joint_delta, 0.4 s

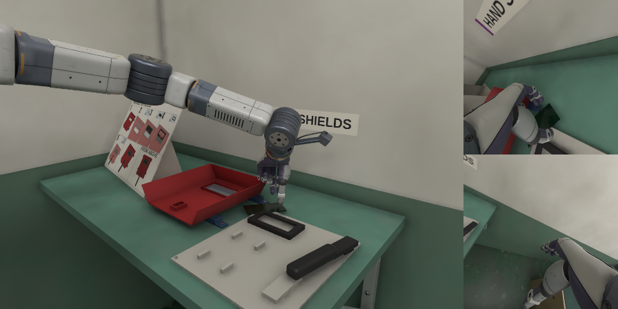R joints 81 66 -53 111 -109 90 -141, 541 -326 350, 0 0 -100, 100 0 0, 96, tips 15 -12 123, 21 106 124, 4 106 125, -13 107 122, -28 104 102. L joints 80 19 -104 57 57 -83 112, 692 233 41, -3 -2 -100, -42 -91 3, 58, tips 15 -10 125, 24 -83 125, 7 -83 126, -10 -40 66, -21 -39 60. Torso joints 761. Base. Camera 250 -384 363, 43 86 -27, 89 -45 -1

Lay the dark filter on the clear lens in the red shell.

L494485502478493481538501t500500500i500500500m500500500r500500499l500500500 B500500500
